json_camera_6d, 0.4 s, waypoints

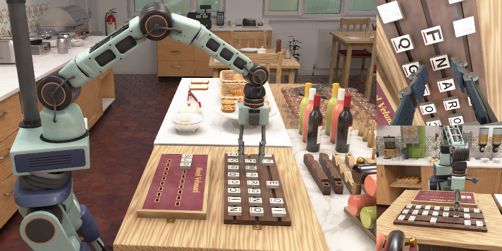R 210 105 1437, 0 95 32, 100 2 -7, 47. Base. Camera 629, -1 -95 -33
{"arm": {"position": [0.210, 0.105, 1.437], "rotation": [0.076, -0.321, 0.944, 0.997, 0.023, -0.073], "gripper": 0.047}, "base": [0.000, 0.000, 0.000]}

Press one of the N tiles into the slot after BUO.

{"arm": {"position": [0.213, 0.111, 1.440], "rotation": [0.076, -0.322, 0.944, 0.997, 0.016, -0.075], "gripper": 0.047}, "base": [0.000, 0.000, 0.000]}
